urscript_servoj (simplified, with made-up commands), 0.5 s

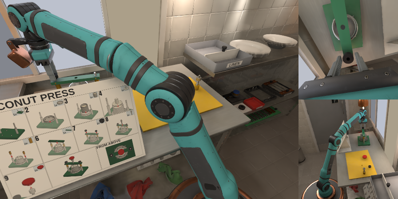R joints -41 27 52 0 101 -44, 696 552 183, 0 0 -100, -100 8 0, 41. Base. Camera 4 398 533, 70 -30 -64, -39 -92 1
servoj([-0.7152, 0.4681, 0.9046, -0.0001, 1.7663, -0.7726])
rq_move(161)
set_base([0.000, 0.000, 0.0000])

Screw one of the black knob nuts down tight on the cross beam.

servoj([-0.7132, 0.4696, 0.9025, 0.0050, 1.7678, -1.9574])
set_base([0.000, 0.000, -0.0003])
